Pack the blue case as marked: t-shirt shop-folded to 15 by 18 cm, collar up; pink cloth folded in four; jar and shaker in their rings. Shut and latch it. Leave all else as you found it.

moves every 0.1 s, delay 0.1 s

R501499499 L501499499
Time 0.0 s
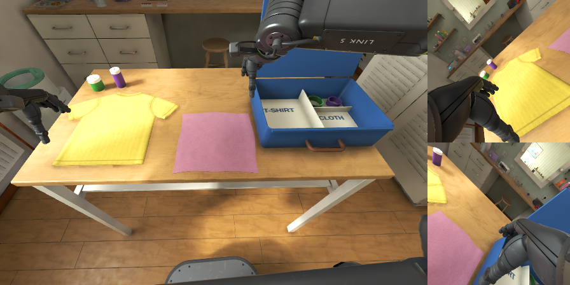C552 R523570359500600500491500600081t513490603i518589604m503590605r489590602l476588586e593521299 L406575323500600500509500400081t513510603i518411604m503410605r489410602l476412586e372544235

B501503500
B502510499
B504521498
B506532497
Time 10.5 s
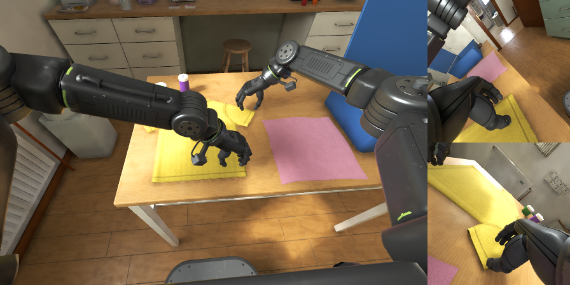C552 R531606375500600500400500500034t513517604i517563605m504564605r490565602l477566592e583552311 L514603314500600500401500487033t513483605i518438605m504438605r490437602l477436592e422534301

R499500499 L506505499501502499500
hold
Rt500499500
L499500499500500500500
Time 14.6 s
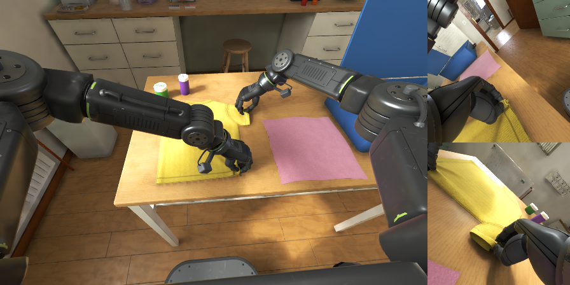C552 R529611375500600500400500500000t514542598i517552604m503552604r490552602l477553592e582555311 L516611314500600500400500491000t514460599i517449604m503448603r490448602l476447592e425540304

R496500498t500502500i500491498m500497500l500497500 Lt502490496i500512496m500505499e498497499
R496500498t501510495i499487495m500494498r500497500l500497500 L496500498t503484492i500516494m501507498r500503500l501503500
R496500498t501511495 Lt502486493i500516494r500503500l501503500
R496500499t503520489i499482493m501492497 L497500499t503479487i499520491m501509496
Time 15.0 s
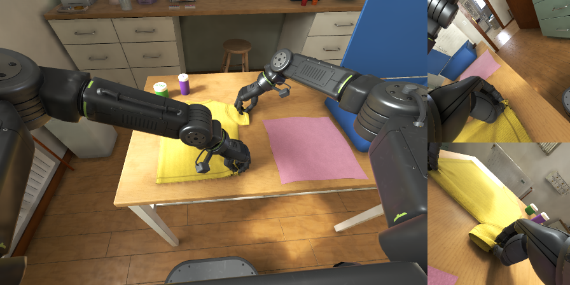C552 R528611375500600500400500500000t514540599i517551605m503550604r490548602l477549592e582555311 L515611314500600500400500491000t514460600i517449605m504449604r490452602l477451592e424539303

R496500499t504522487i500481492m501491497 L497500499t504477486i499521491m500510496r500502500
R496500499t504522486i500479491m501491496r500499500l500499500 L497500499t503477485
Rt504522486m500490496r500498500l500498500 Lt502477485m500509496l500501500
Rt504522485i499478490 Lt502477485i496523490m500508497r500502500l500502500
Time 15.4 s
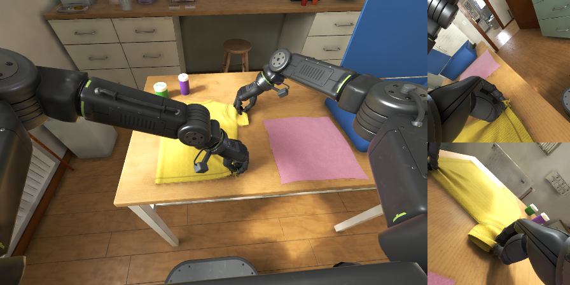C552 R527611375500600500400500500000t514542599i519551605m504549604r490546602l477548592e581555312 L514611314500600500400500491000t515459600i520449605m503453603r490454602l477453592e423538303

Rt503522485r500498500l500498500 L499501499
Rt503523485i497478490m501491496 Lt503476484r500502500
Rr500498500 L499501499t503475484i497524489m501507497r500502500l500501500
Rl500499500 Ll500501500
Rt504523484i499477489m501490495 Lt503475483m501507496
Li497525488m501508496r500501499l500501500
Ll500501500
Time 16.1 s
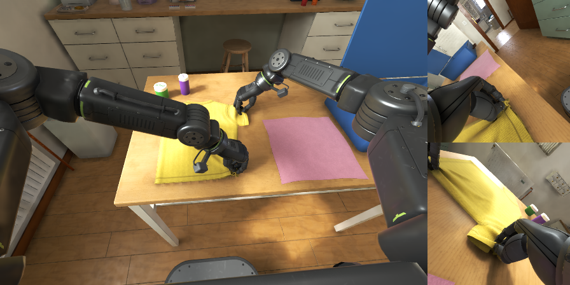C552 R527611375500600500400500499000t513543600i517551605m502547604r490543602l476545592e581555312 L514611314500600500400500491000t514458600i519449606m502455604r490457603l477455592e423538303

Lr500501500
Lt503474483
R500498499
R499494499 L499499499
R498489499l500499500 L499498499t503474482i497526488r500501500l500501500
R497484499e498488501 L499496499
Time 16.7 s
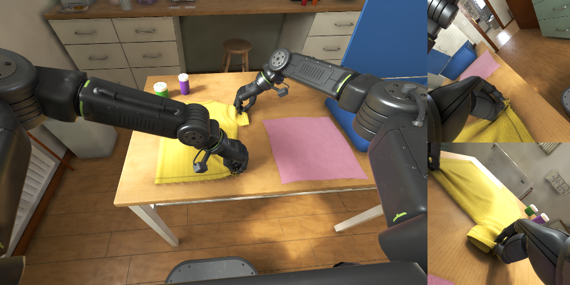C552 R527610375500600500400500500000t513543600i517551605m502547604r490543602l476545592e581555311 L514611314500600500400500491000t515458601i519449606m502456603r490458603l477456592e423538303

R495481498501500499500e497486503 L498494499500500499500
R492479498501500498500e496486502 L498493498500500498500m502507497
R489479497501500497500 L497493498501500497500
R486478497500500497500 L496493498501500496500
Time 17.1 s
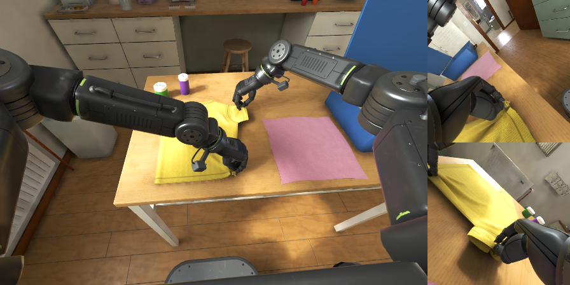C552 R525604374501600500400501500000t513543600i517551605m502547604r490543602l476544592e581551312 L514609314502600500400502491000t514458601i518449606m503456604r490458603l477457592e422538302

R482478497500500496500 L495493498501500496500i498527488m500508496
R479479497500500495500 L494493498500500495500
R475480496501500494500 L493493498500500494500r500501499
R473483496501500493500 L492494498500500493500t504473481i498527487l500501500
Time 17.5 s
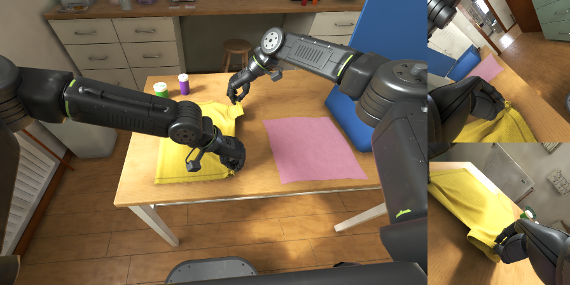C552 R519597374506600501400506499000t513543600i517551605m502547604r490543602l476544592e578546313 L512607314507600501401507491000t514458601i518449607m502457604r490459603l477457592e419538301

R470485495501500493500 L491495498501500493500t504472481i498528487r500501500
R468489495501500493500 L491495498501500492500
R467492495501500492500e468489506 L491496497501500492500m502507496
R467496495501500492500e465489506 L491497497501500492500r500501500l500501500
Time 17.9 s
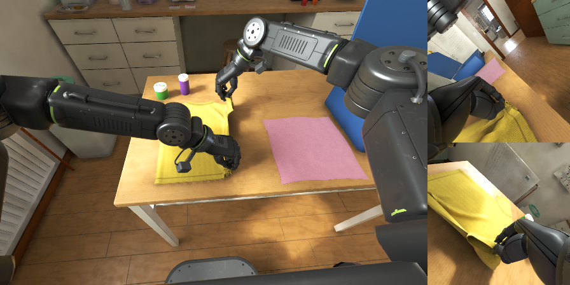C552 R510593372515599502401515500000t513543600i517551605m502547604r490543602l476544592e571542314 L510605313515599502402515491000t514458601i518449607m502458603r490460602l477458592e413540298

R467500495501500492500 L491499497500500492500
R468504496501500492500 L491500497500500492500
R470508496501500493500 L492501498500500493500
R472511496501500494500 L493502498501500493500
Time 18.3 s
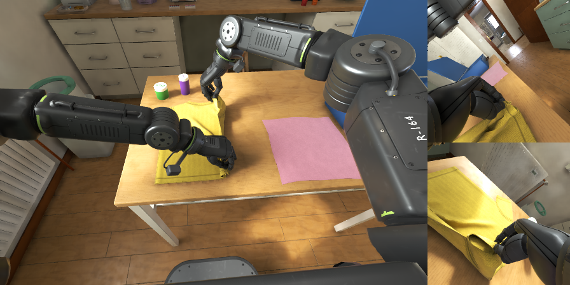C552 R499593371524597502403524500000t513543600i517551605m502547604r490543602l476544592e560539316 L507605313524597502403524491000t515458601i518449607m504457604r490460602l477459592e407544295

R476513496501500494500 L494503498501500494500
R479516496501500495500 L495504497500500495500
R483517497501500496500 L496504498500500496500
R486518497501500497500 L497505498500500497500
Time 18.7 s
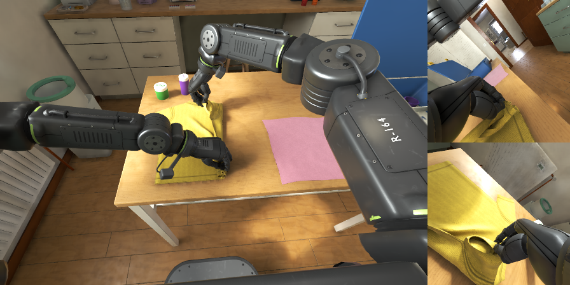C552 R491598370530595503405530500000t513543599i517551605m502547604r490543602l476544592e550541316 L505606313531595503405531491000t515458601i518449607m504457604r490460602l477459592e402548292

R490518497500500497500 L498505498500500497500
R493518497 L499505498
R495516498 L499504498
R497515499 L500504499501500499500
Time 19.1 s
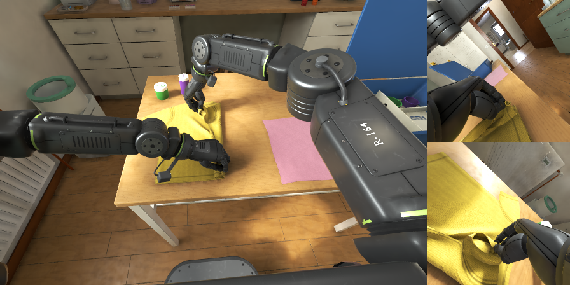C552 R488604370533594503406533500000t513543599i517551605m502547604r490543602l476544592e544545316 L504607312534594503406534491000t515458601i518449607m504457604r490460602l477459592e400552291

R499511499501500500500
R500506499
hold
L501500498
